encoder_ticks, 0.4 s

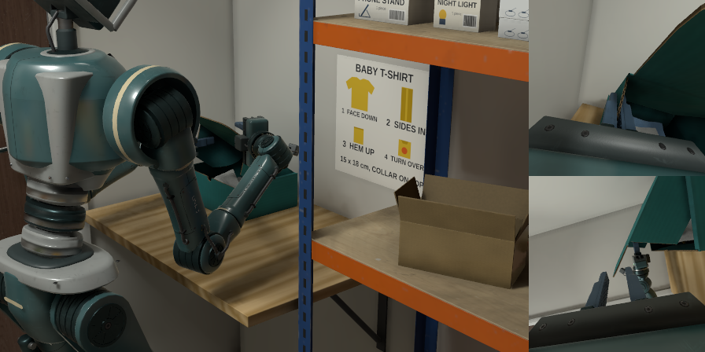R joints 15 -3 -6 105 70 -64 37, 508 4 247, 43 90 -3, -3 -1 -100, 30. L joints 12 8 0 92 40 -18 -26, 633 241 159, 99 -16 -3, -16 -98 7, 3. Torso joints 437. Base. Camera -862 -1271 754, 71 63 -31, 66 -76 -1
2221,2014,1982,3243,2844,1317,2463,30,2181,2144,2046,3091,2501,1847,1748,3,437,0,0,2048

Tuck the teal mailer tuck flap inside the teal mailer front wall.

2240,1994,1999,3222,2837,1265,2632,30,2181,2143,2048,3091,2500,1846,1749,6,436,0,0,2048
